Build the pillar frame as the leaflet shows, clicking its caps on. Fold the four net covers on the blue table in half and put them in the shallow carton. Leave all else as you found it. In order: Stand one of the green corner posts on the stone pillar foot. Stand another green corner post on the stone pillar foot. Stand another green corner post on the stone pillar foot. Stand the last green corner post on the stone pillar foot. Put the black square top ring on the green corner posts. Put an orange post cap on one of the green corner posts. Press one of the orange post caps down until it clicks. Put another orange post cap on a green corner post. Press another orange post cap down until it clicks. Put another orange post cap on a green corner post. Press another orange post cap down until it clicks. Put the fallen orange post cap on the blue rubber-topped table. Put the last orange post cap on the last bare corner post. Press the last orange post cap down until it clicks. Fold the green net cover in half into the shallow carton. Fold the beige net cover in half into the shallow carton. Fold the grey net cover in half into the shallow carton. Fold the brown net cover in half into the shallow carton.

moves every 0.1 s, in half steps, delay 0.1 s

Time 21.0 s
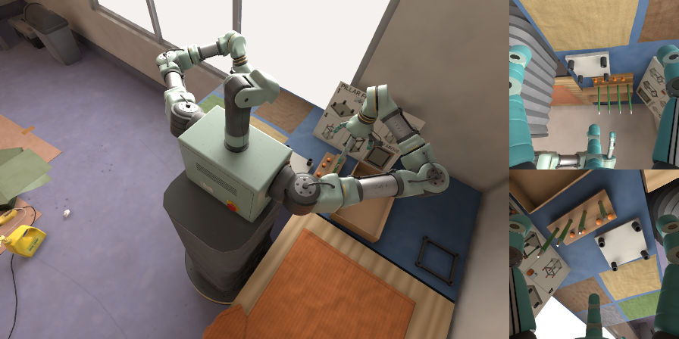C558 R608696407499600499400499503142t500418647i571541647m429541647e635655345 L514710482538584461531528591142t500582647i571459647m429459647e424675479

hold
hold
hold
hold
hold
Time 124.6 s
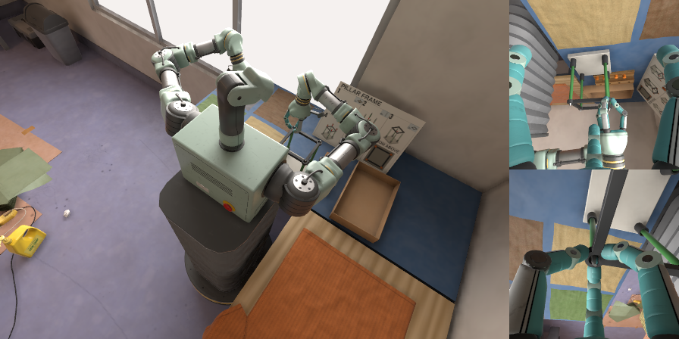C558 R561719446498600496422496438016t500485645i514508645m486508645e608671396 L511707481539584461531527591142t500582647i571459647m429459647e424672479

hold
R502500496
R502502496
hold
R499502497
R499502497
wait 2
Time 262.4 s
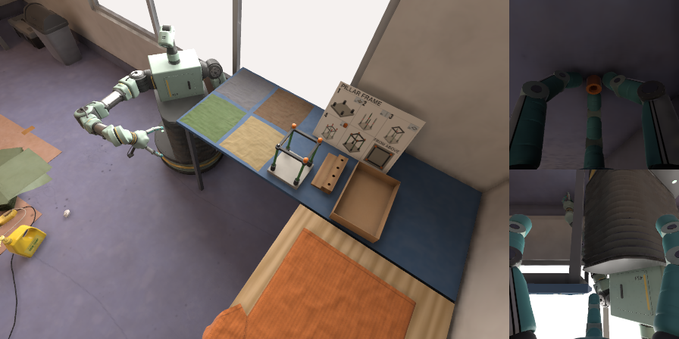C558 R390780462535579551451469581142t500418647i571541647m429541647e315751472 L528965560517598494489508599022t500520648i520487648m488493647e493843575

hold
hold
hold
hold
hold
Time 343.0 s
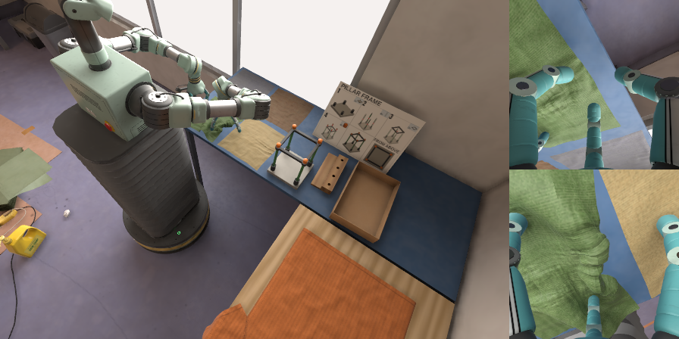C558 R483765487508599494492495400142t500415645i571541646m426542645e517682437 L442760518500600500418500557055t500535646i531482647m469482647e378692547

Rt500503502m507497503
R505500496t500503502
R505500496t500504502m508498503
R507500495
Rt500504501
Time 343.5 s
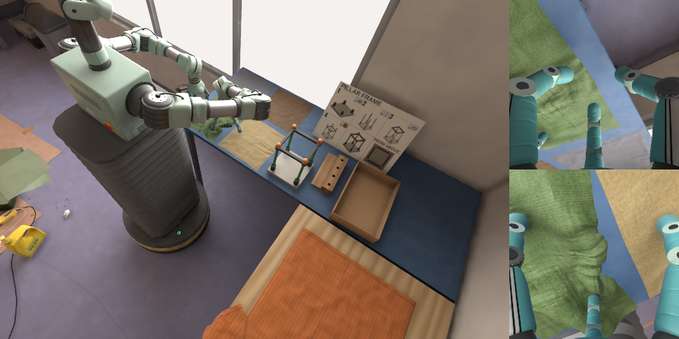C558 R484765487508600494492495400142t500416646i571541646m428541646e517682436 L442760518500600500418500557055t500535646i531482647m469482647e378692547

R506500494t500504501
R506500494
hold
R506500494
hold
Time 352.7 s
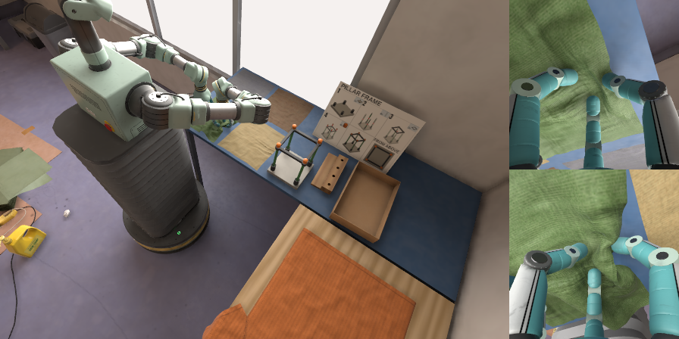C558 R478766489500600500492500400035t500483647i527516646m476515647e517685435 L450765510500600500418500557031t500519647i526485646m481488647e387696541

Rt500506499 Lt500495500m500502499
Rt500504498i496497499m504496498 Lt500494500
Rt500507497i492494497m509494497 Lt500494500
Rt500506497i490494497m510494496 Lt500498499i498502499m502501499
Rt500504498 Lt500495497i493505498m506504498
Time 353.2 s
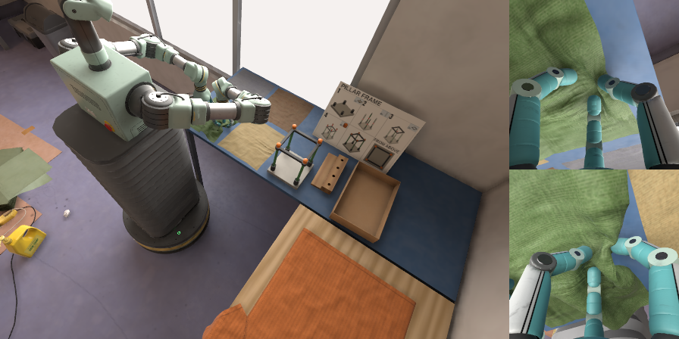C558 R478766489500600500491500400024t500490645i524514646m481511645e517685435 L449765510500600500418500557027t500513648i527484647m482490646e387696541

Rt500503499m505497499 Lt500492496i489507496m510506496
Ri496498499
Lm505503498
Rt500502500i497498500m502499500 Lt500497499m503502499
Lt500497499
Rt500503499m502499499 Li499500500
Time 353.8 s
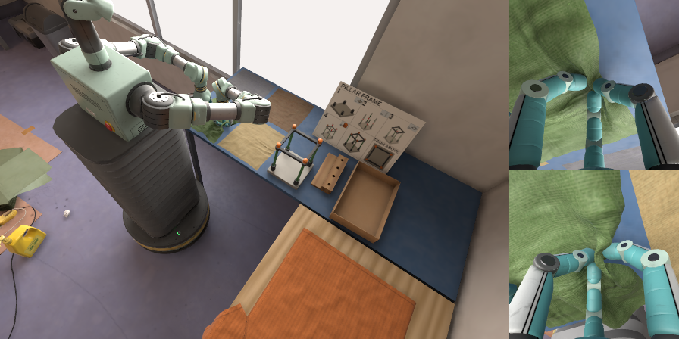C558 R478766489500600500491500400011t500494644i517510644m487507644e517685435 L449766510500600500418500557009t500507645i516491643m490494644e387696541

Rt500503499i497498499m502498499 Lm503502499
Rm503498499 Lt500496499i499501500
Li499501500
hold
Rt500502499 Lt500496498i498501500m504503498
hold
Lt500496498
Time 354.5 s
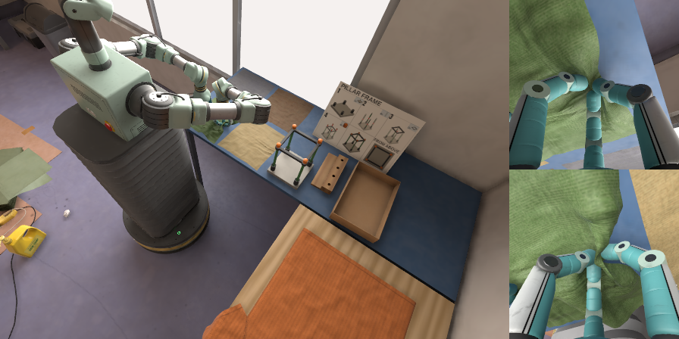C558 R478766489500600500491500400007t500496644i515509644m489506644e517685435 L449766510500600500418500557007t500507645i515492644m490494644e387696541

hold
Rt500502500
hold
Ri498499499
Rt500502499m503499499
Ri497498499
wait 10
R498494499 L498494499
R498488499 L498488499
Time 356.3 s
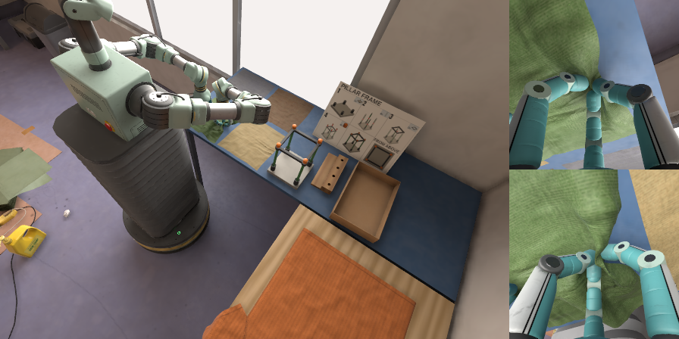C558 R478766489500600500491500400005t500497644i515509644m489506644e517685435 L449766510500600500418500557007t500507645i514492644m491494644e387696541

R498480499 L498480499
R498472499 L498472499t500496498
R496468498 L498468499
R496466498m502498499 L498466499
R496466500 L498466499
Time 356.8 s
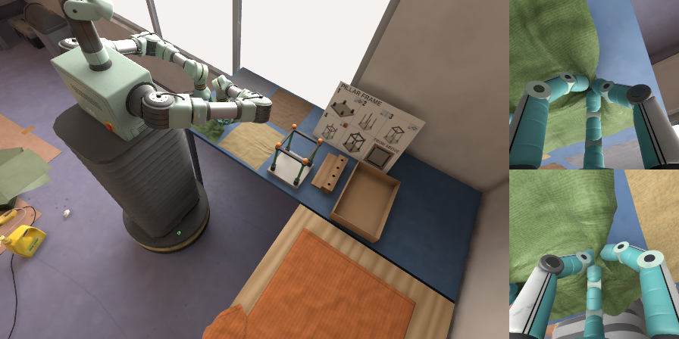C558 R478762489500600500491500400005t500497644i514508644m490506644e518683435 L449762510500600500418500557006t500506645i514492644m491493644e387694542

R497468501 L496468498e502486505
R497472501t500502499 L496472500
R498478499 L496478500
R498484499
L498492499
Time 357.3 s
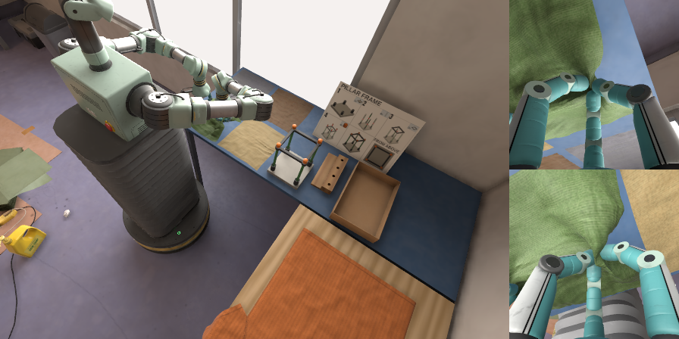C558 R478757489500600500491500400005t500497644i514508644m490506644e519680435 L449756510500600500418500557006t500506645i514492644m491493644e388690543

hold
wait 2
R498488499501500498500 L498488499501500498500
R497478501502500496500 L497476501504500497500
R499460502505500496500 L497460501505500496500
R501448503507500495500 L498450504507500495500
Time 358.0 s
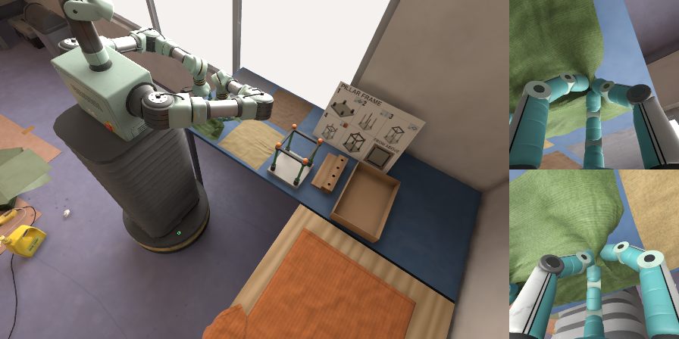C558 R478755489501600500491500400005t500497644i514508644m490506644e519679435 L449755510501600501418500558006t500506645i514492644m491493644e388689544

R503442504507500495500 L498442504507500495500
R503440504507500495500 L500440504509500496500
R503438504507500495500 L500438504509500496500
R503438504508500493500 L500438504509500496500
R501438503508500493500 L500438504508500493500e501458507
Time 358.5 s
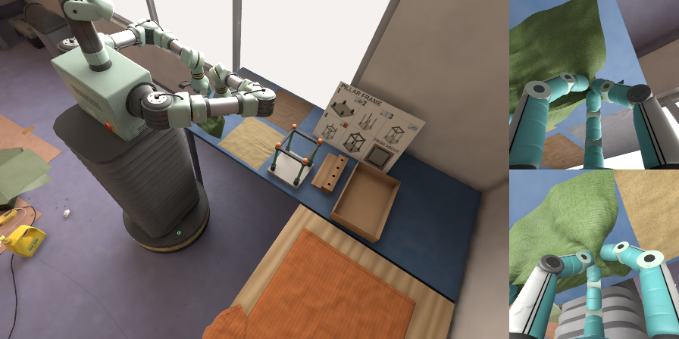C558 R479744490504600505492506401005t500497644i514508644m490506644e520672433 L450744511504600506418500557006t500506645i514492644m491493644e389679546

R501438503508500493500 L498438504508500493500e502458505
R501438503508500493500 L498438504508500493500e499458506
R503438504507500495500 L500438504508500493500e503452504
R503438504507500495500 L500438504507500495500e500452504
R503438504507500495500 L500438504507500495500e502456501
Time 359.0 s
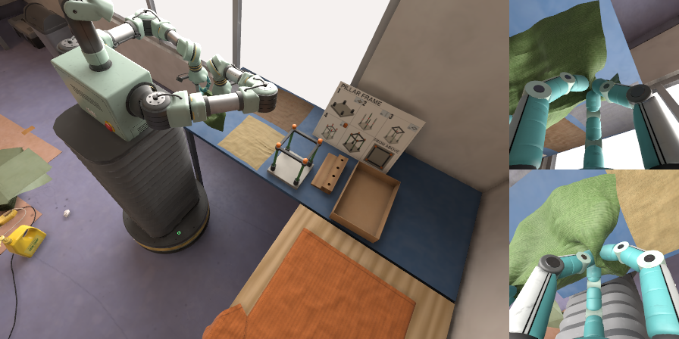C558 R480732491509599511492512401004t500497644i514508644m490506644e521664432 L450732512508599512418500557006t500506645i514492644m491493644e389670547

R503438504508500493500 L498438504509500496500
R503438504510500494500 L500438504510498494500
R503440504510500494500 L498440504510500494500
R503442504508500493500 L498442504508500493500m504504498
R501448503507500495500 L498448504507500495500
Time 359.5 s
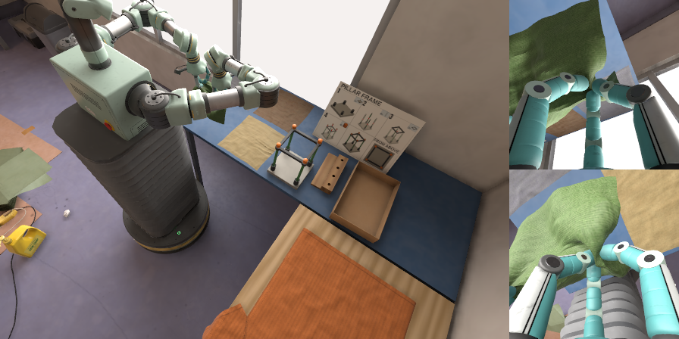C558 R482720492512598517493518402004t500497644i514508644m490506643e522657431 L451720513512598518418500557006t500506645i514492644m491493644e390659547

R499458502505500496500 L498458504
R497474501
L497486501
hold
R498496499
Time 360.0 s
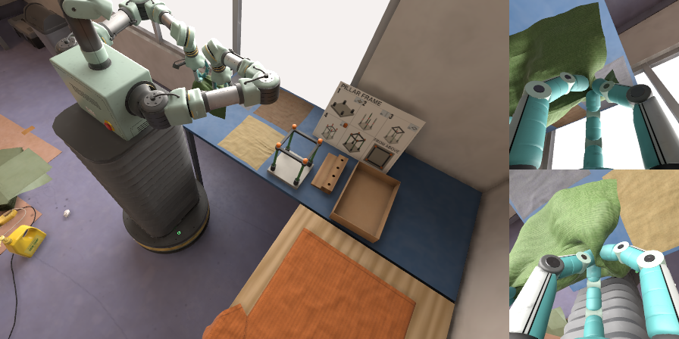C558 R482713493515597521493522403004t500497644i514508644m490506643e521652430 L451712514514597521418500557006t500506645i514492644m491493644e389652547

hold
L496498498501500498500
hold
hold
hold
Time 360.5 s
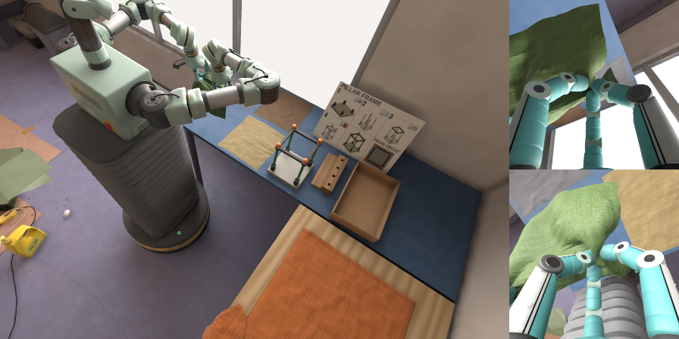C558 R482712493515597521493522403004t500497644i514508644m490506643e521652430 L451712514515597521418500557006t500506645i514492644m491493644e389652547

hold
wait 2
R491488509505500498500 L493488510504500497500
R485480519508502498500 L488478523507502495500
R478464538514502494500 L480464542511504492500
R472454548517504493500 L475454555515506490500
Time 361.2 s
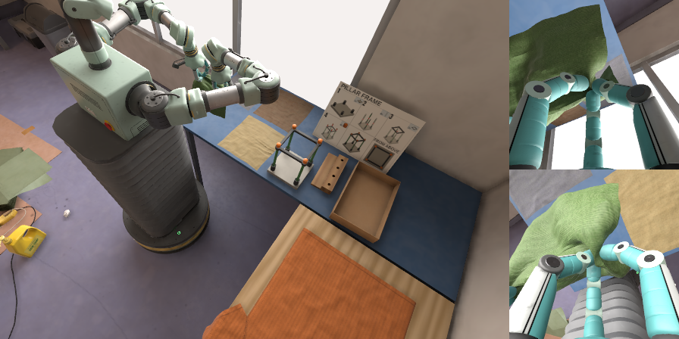C558 R482711494515596522493524403004t500497644i514508644m490506643e521651431 L451711515516596523418500557006t500506645i514492644m491493644e388651547

R467448557521504491500 L472448562516506486500e439490524
R466446559521506491500 L471444566517506484500e435494524
R466446559523506492500 L470446565517506484500e433500523
R466444559523506492500 L471442566519506485500
R466444559523504492500 L471444566519506485500
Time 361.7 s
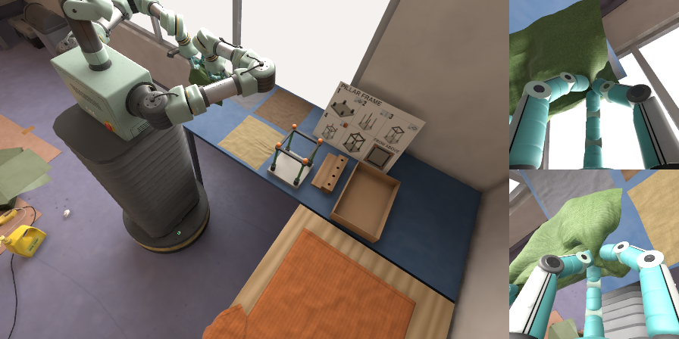C558 R476702505522591534491537407004t500497644i514508644m490506643e517647440 L446702528526591532421501561006t500506645i514492644m491493644e376648552

R466444559523504492500 L472444565518506487500
R466446559523506492500 L472446565518506487500
R468446560523506492500 L472446565519506485500
R467446557523506492500 L472446565519506485500
R469446558523504492500 L471446566519504485500
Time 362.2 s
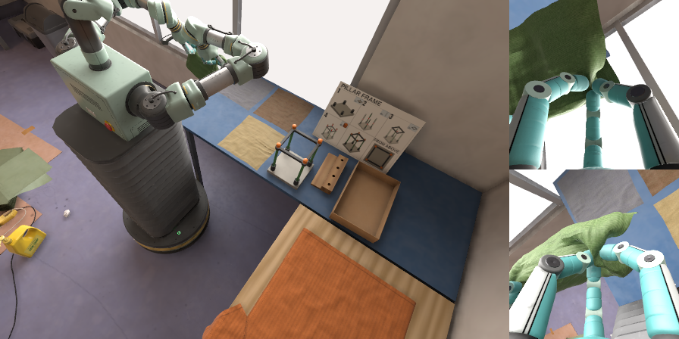C558 R470691518528583547491551415004t500497644i514508644m490506643e510640450 L442690542536583542424501564006t500506645i514492644m491493644e362647556

R467446557523504492500 L471446566519504485500
R470448556521504491500 L472446562518506487500
R472454548518504492500 L476454553516506488500e447526506
R479462539514504494500 L482462542512504490500e461526504
R486476522511502497500 L489476526508502493500
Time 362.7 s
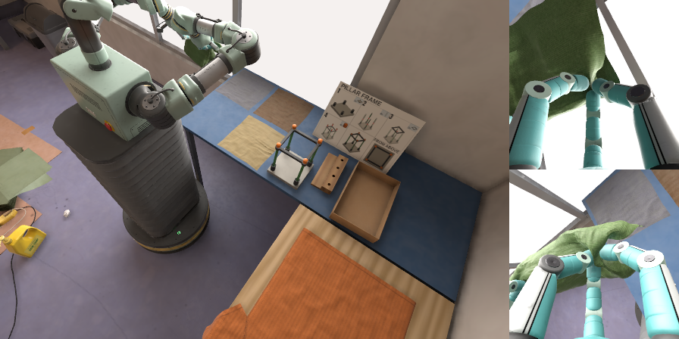C558 R464680531535574558492564423004t500497644i514508644m490506643e502634459 L436680556546574550426500568006t500506645i514492644m491493644e349649558

hold
R500494500503500499500
hold
hold
hold
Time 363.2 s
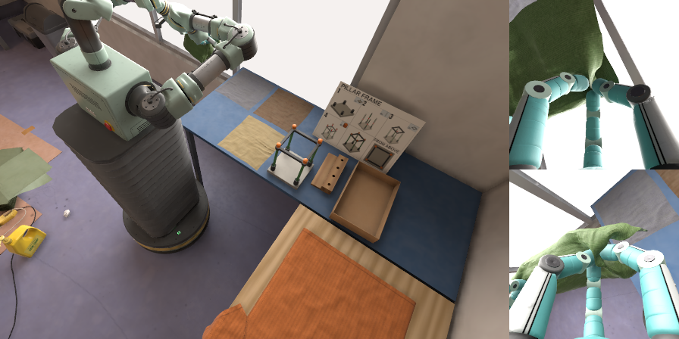C558 R463678534537571560492567426005t500497644i514508644m490506644e500632461 L435677560548570552427500568006t500506645i514492644m491493644e345652558

hold
L500498496
R500498496 L503498495
hold
hold
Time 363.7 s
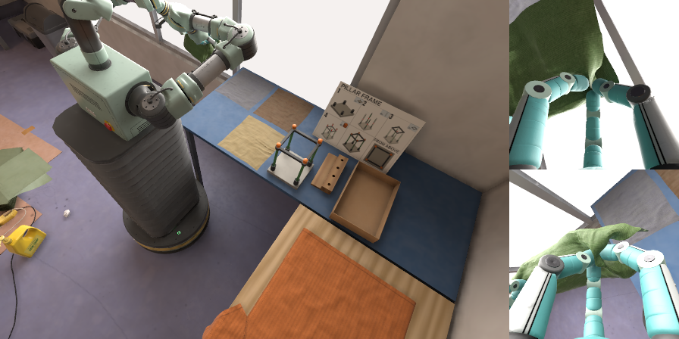C558 R463678534537571560492567426005t500497644i514508644m490506644e500632461 L435677559548570552427500568006t500506645i514492644m491493644e345652558

L500496496
hold
hold
hold
hold
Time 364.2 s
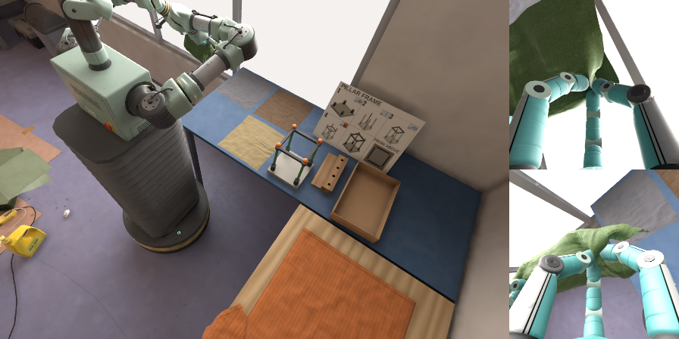C558 R463678534537571560492567426005t500497644i514508644m490506644e500632461 L435677559548570552427500568006t500506645i514492644m491493644e346651558

hold
hold
hold
B500498498
B499490490
B498477477
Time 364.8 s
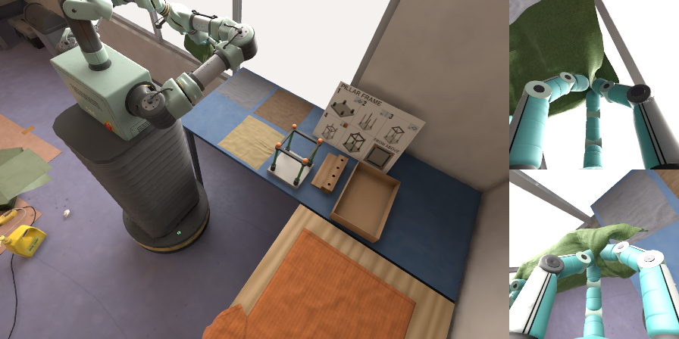C558 R463678534537571560492567426005t500497644i514508644m490506644e500632460 L436677559548570552427500568006t500506645i514492644m491493644e346651558

B496463463
B494452452
B493444444
B492438438
B491435435
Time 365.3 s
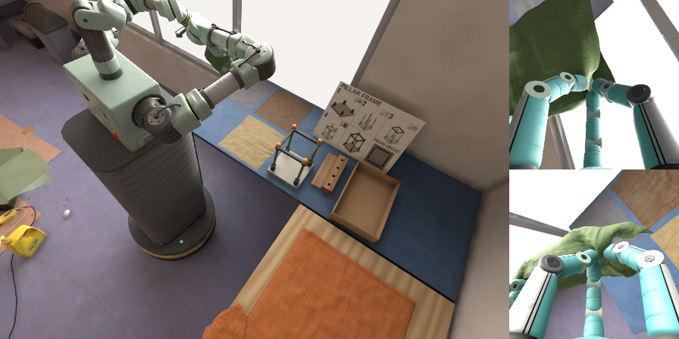C558 R491678509545571555482567428005t500497644i514508644m490506644e518632430 L468677537555570545437500578006t500506645i514492644m491493644e379651548

B490436434
B491439437
B492445443
B494453452
R496498503 B496463463
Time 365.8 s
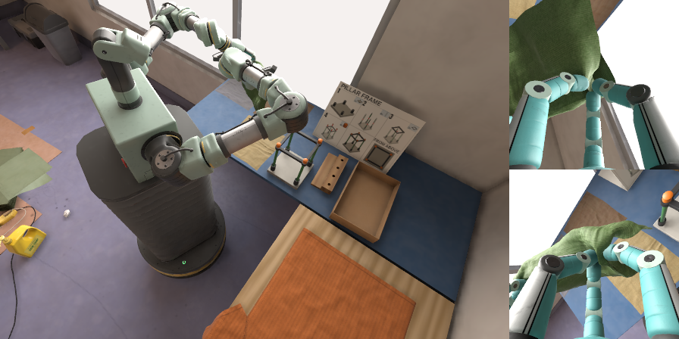C558 R528677459556571544467567434005t500497644i514508644m490506644e537632378 L512677492564570532456499590006t500506645i514492644m491493644e427651524

B498475475
B499489488
B502497492
B507497486
B512493472
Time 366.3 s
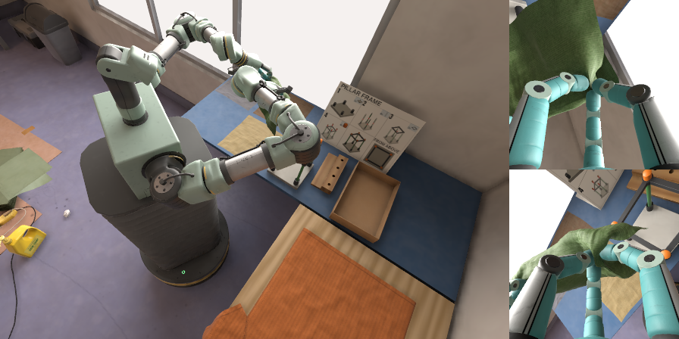C558 R539678439559571539461567437005t500497644i514508644m490506644e541632359 L525677474566570527463499593006t500506645i514492644m491493644e443652513

B517488459
B521484447
B525480438
B528479430
B530477424
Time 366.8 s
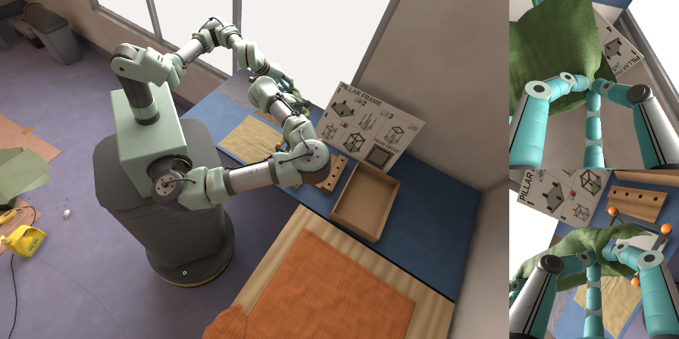C558 R559678420564571529452567444005t500497644i514508644m490506644e548633337 L550677456569570516478500598006t500506645i514492644m491493644e476651505

B531476420
B532475418
B532476419
B531476421
B529478426
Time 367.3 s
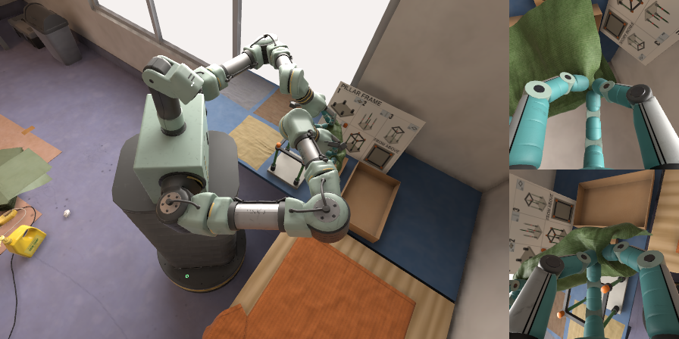C558 R584678376570571510438567459005t500497644i514508644m490506644e551632301 L586677414571570496506500600006t500506645i514492644m491493644e529651482

L494496499500500500500 B526480432
B523483441
B519485451
B515489463
B510493476
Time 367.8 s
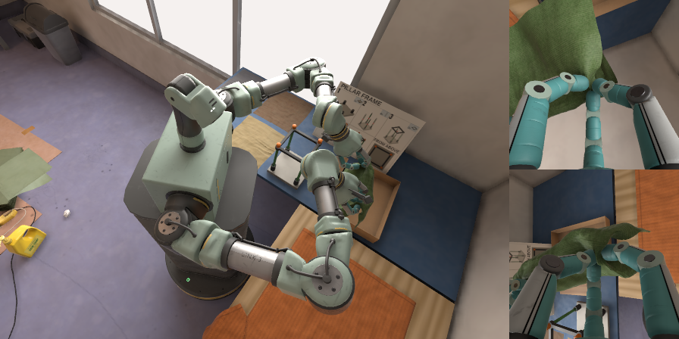C558 R595678335571571494430567475005t500497644i514508644m490506644e546632270 L606677371568571480529500596006t500506645i514492644m491493644e565651452

B505497488
hold
hold
hold
hold
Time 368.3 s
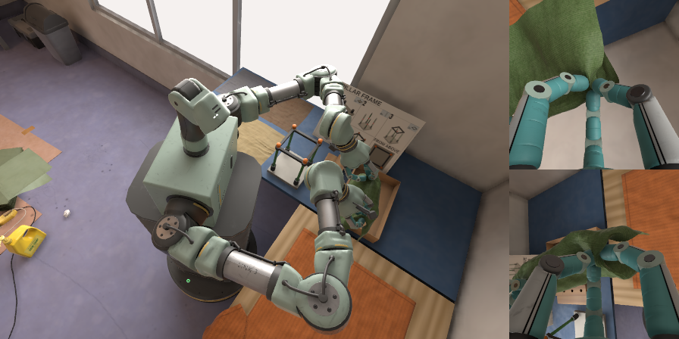C558 R596677328570571491429567478005t500497644i514508644m490506644e544632264 L608677363567570477533500594006t500506645i514492644m491493644e572651445

hold
hold
hold
hold
hold
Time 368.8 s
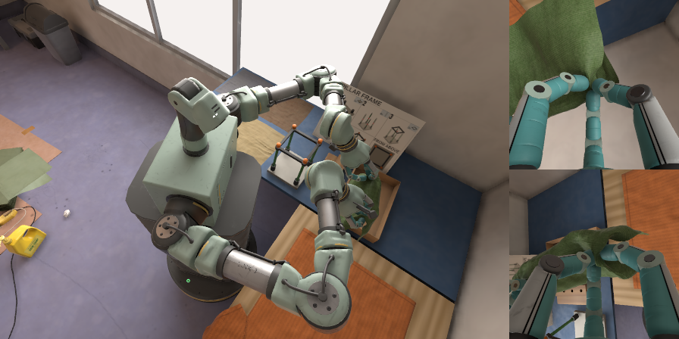C558 R597678328570571490429567478005t500497644i514508644m490506644e544632264 L609677363567571477533500594006t500506645i514492644m491493644e572652444

hold
R498498499
hold
hold
hold
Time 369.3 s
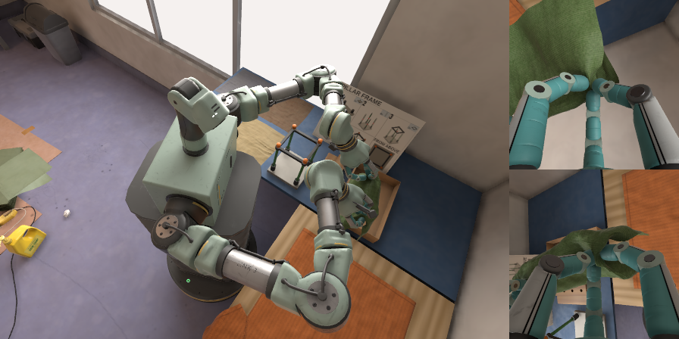C558 R596678328570571490429567478005t500497644i514508644m490506644e544632264 L609677363567571477533500594006t500506645i514492644m491493644e572651445

hold
B506505500
B516514500
B527523500
B531526500
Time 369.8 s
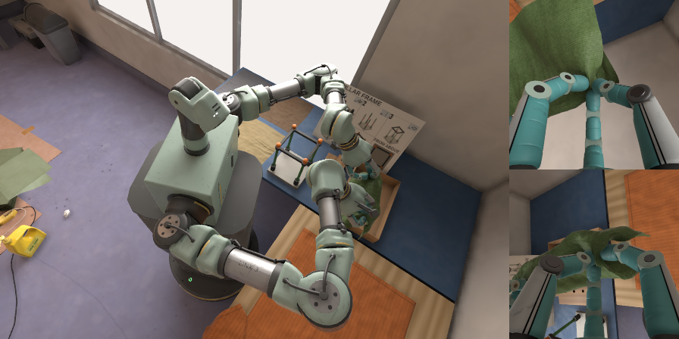C558 R599677329571570491430568478005t500497644i514508644m490506644e547632266 L611676364567570477533499594006t500506645i514492644m491493644e575652446

B528523500
B516514500
hold
hold
Li499501500
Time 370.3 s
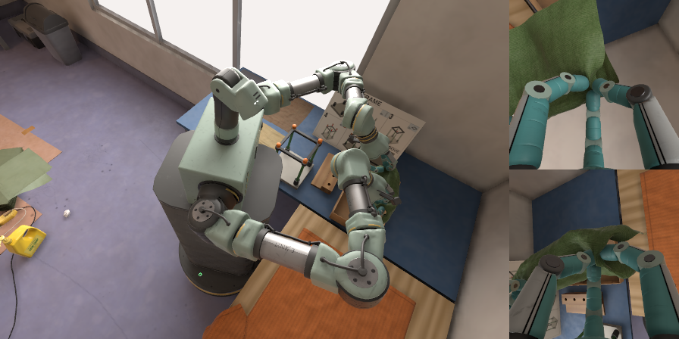C558 R614678337570571490429567478005t500497644i514508644m490506644e559632273 L626678372566571476533500594006t500506645i514492644m491493644e587651453

hold
hold
Lt500495498
Lm504504498
hold
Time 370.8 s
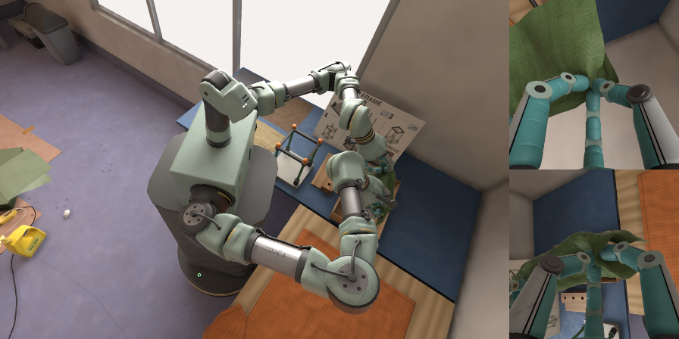C558 R612678336570571490429567478005t500497644i514508644m490506644e559633272 L624678371567571477533500594006t500506645i513492644m491493644e586652452

Li498501499
hold
hold
hold
hold
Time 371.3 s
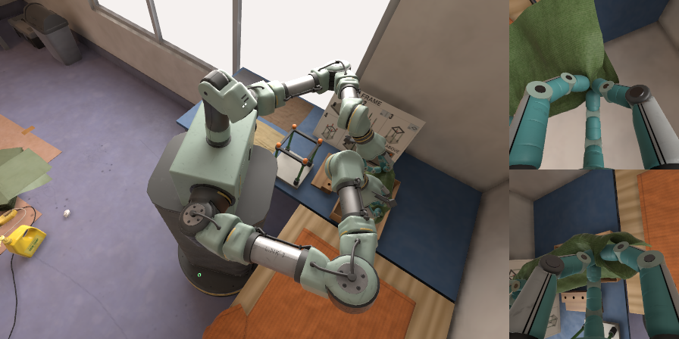C558 R611677336570570490429567478005t500497644i514508644m490506644e559632272 L623677371567570477533500594005t500506645i513493644m491493644e587651453

hold
R496496500
hold
hold
hold
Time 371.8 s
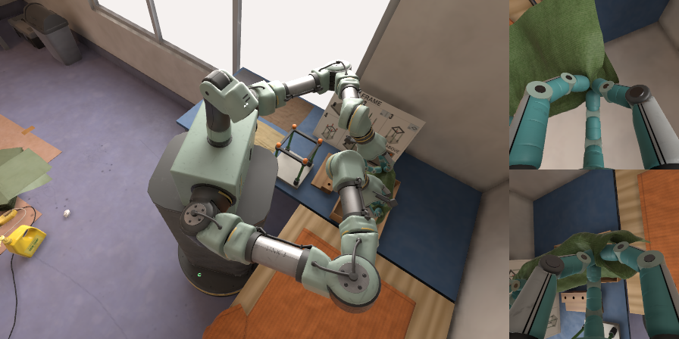C558 R611678336570571490429567478005t500497644i514508644m490506644e559632272 L623677371567571477533500594005t500506645i513493644m491493644e587651453

hold
hold
hold
hold
hold
